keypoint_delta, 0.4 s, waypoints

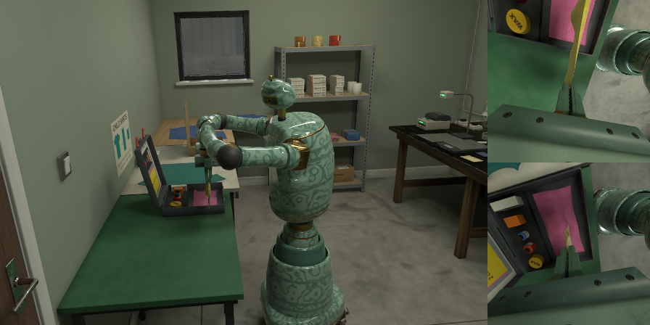R -194 607 1752, -1 100 -1, 100 1 8, 2. L -173 607 1558, -1 100 -1, 100 1 8, 3. Base. Camera 803, -1 32 95, 100 3 0

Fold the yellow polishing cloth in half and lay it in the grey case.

R515503594499500502508499504 L518501595506499503497499501 B500500500
